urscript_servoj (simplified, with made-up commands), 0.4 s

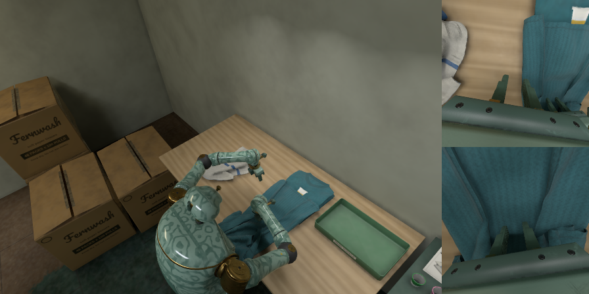R joints 71 7 -78 92 93 -117 -69, 462 36 16, 13 3 -99, 14 -99 -1, 30. L joints 91 38 -73 90 114 -115 -101, 586 213 156, 16 -2 -99, -14 -99 0, 30. Torso joints 267. Base. Camera -76 -649 1428, 34 66 -67, 81 -57 -14
right: servoj([1.2403, 0.1139, -1.3648, 1.6059, 1.6192, -2.0438, -1.2130])
right: rq_move(185)
left: servoj([1.5955, 0.6680, -1.2787, 1.5626, 1.9977, -2.0118, -1.7628])
left: rq_move(186)
set_torso([0.267])
set_base([0.000, 0.000, 0.0000])

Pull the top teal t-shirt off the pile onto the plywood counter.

right: servoj([1.2371, 0.1266, -1.3949, 1.6778, 1.6345, -2.0615, -1.1379])
left: servoj([1.5956, 0.6674, -1.2789, 1.5617, 1.9974, -2.0119, -1.7630])
set_base([0.020, 0.000, -0.0017])
